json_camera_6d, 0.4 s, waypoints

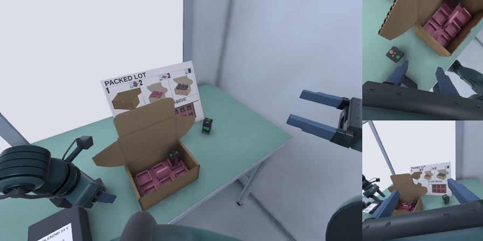R 265 -30 357, -76 -38 52, 64 -51 57, 110. L -211 188 429, 18 54 82, 86 31 -40, 64. Base. Camera 571, 0 -75 -67
{"right": {"position": [0.265, -0.030, 0.357], "rotation": [-0.056, -0.771, -0.635, 0.642, -0.515, 0.568], "gripper": 0.110}, "left": {"position": [-0.211, 0.188, 0.429], "rotation": [0.470, -0.784, 0.406, 0.863, 0.312, -0.397], "gripper": 0.064}, "base": [0.000, 0.000, 0.000]}

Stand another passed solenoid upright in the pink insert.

{"right": {"position": [0.265, -0.030, 0.357], "rotation": [-0.057, -0.771, -0.635, 0.643, -0.514, 0.567], "gripper": 0.110}, "left": {"position": [-0.291, 0.188, 0.459], "rotation": [0.657, -0.753, 0.033, 0.609, 0.505, -0.612], "gripper": 0.064}, "base": [0.000, 0.000, 0.000]}
